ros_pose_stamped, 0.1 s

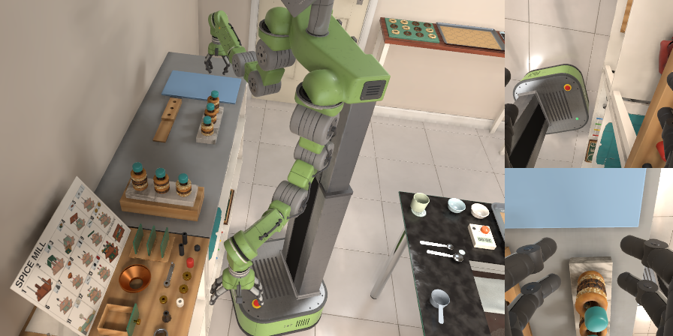R 184 -723 186, 0 0 -100, -94 34 0, 53, tips 18 -34 147, 18 35 147, -18 34 147, -18 -35 147. L 350 456 121, 0 0 -100, 97 -23 0, 126, tips 18 74 147, 18 -74 147, -18 -74 147, -18 74 147. Base. Camera 546 1088 1311, -22 -68 -70, -97 24 7
right_pose: {position: {x: 0.1837, y: -0.7227, z: 0.1859}, orientation: {x: 0.572, y: -0.820, z: 0.002, w: 0.001}}
right_gripper: {position: 0.0531}
right_thumb: {thumb_x: 0.0183, thumb_y: -0.0344, thumb_z: 0.1468}
right_index: {index_x: 0.0184, index_y: 0.0347, index_z: 0.1468}
right_middle: {middle_x: -0.0184, middle_y: 0.0342, middle_z: 0.1466}
right_ring: {ring_x: -0.0184, ring_y: -0.0346, ring_z: 0.1469}
left_pose: {position: {x: 0.3502, y: 0.4558, z: 0.1213}, orientation: {x: -0.784, y: -0.621, z: 0.001, w: 0.001}}
left_gripper: {position: 0.1261}
left_thumb: {thumb_x: 0.0184, thumb_y: 0.0740, thumb_z: 0.1466}
left_index: {index_x: 0.0184, index_y: -0.0741, index_z: 0.1465}
left_middle: {middle_x: -0.0184, middle_y: -0.0741, middle_z: 0.1465}
left_ring: {ring_x: -0.0184, ring_y: 0.0741, ring_z: 0.1465}
base: {forward: 0.0000, left: 0.0000, turn_left: 0.000}

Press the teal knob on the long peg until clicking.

right_pose: {position: {x: 0.1949, y: -0.6931, z: 0.1820}, orientation: {x: 0.573, y: -0.820, z: 0.002, w: 0.001}}
right_gripper: {position: 0.0378}
right_thumb: {thumb_x: 0.0183, thumb_y: -0.0252, thumb_z: 0.1448}
right_index: {index_x: 0.0184, index_y: 0.0221, index_z: 0.1438}
right_middle: {middle_x: -0.0184, middle_y: 0.0216, middle_z: 0.1436}
right_ring: {ring_x: -0.0184, ring_y: -0.0214, ring_z: 0.1439}
left_pose: {position: {x: 0.3502, y: 0.4557, z: 0.1213}, orientation: {x: -0.784, y: -0.621, z: 0.001, w: 0.000}}
base: {forward: 0.0001, left: 0.0001, turn_left: 0.000}
